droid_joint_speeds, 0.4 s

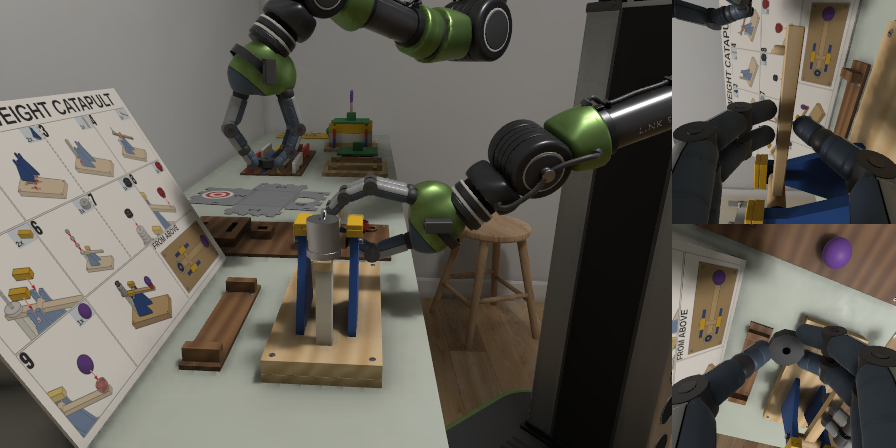R joints -2 0 104 -12 -65 -162, 532 -228 935, 0 -1 -100, -97 25 0, 18, tips 0 -18 145, 12 18 146, -12 17 146. L joints -32 -6 76 15 -23 -19, 508 -84 879, 76 -64 -4, -3 2 -100, 13, tips 0 16 146, 12 -14 147, -12 -14 147. Torso joints 746. Base. Camera 868 399 1069, -56 -77 -31, -81 59 0

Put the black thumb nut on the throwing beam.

[-0.41, 0.25, -0.18, 0.07, -0.05, -0.12, 0.98, 0.000, 0.000, 0.000, 0.000, 0.000, 0.000, 0.000, 0.000, 0.000, 0.00, 0.00, 0.00, 0.00, 0.00, 0.00, 1.00, 0.000, -0.005, -0.002, 0.000, 0.007, -0.002, 0.000, 0.007, -0.002, 0.000, 0.000, 0.000, 0.000]
